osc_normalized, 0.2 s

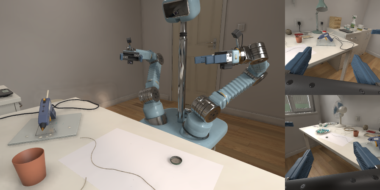R 274 -128 965, 64 76 -8, 77 -63 14, 94. L 244 259 965, 75 -65 -7, -66 -75 -8, 94. Camera 912 575 1033, -68 -68 -28, -70 72 -4

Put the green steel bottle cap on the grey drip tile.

[-0.003, 0.001, 0.001, 0.000, 0.000, 0.000, -1.00, 0.004, 0.002, 0.000, 0.000, 0.000, 0.000, -0.49]
